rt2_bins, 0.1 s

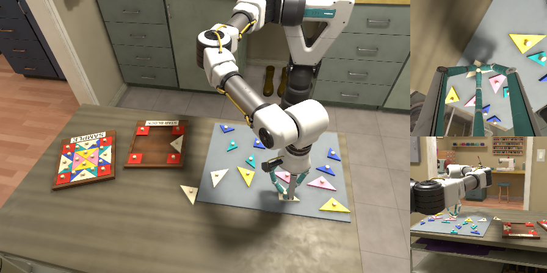R 674 -49 27, 0 0 -100, -99 -10 0, 7, tips 0 -11 198, 8 5 198, -8 5 198. Base. Camera 1143 -126 758, -65 -21 -73, -23 97 -7

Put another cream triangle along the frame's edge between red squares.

0 128 128 128 128 128 128 255 128 128 128 128 128 128 128 128 128 128 128 128
